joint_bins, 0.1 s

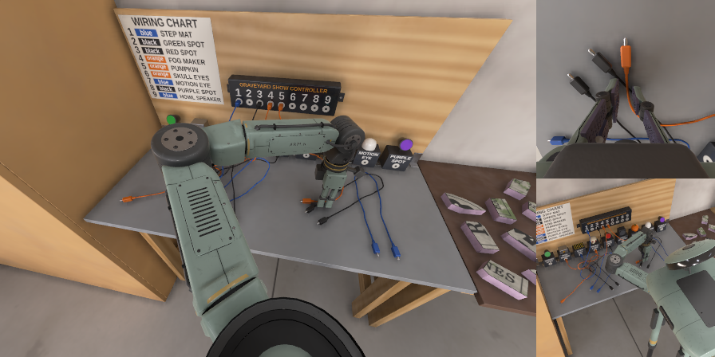R joints -45 101 92 111 -99 -84 -162, 684 -83 24, 0 0 -100, 99 12 0, 21. Torso joints 616. Base. Head 11 46. Camera 235 15 548, 69 13 -71, 19 -98 0

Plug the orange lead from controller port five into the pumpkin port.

125 128 128 129 128 128 130 45 128 128 128 128 128 128
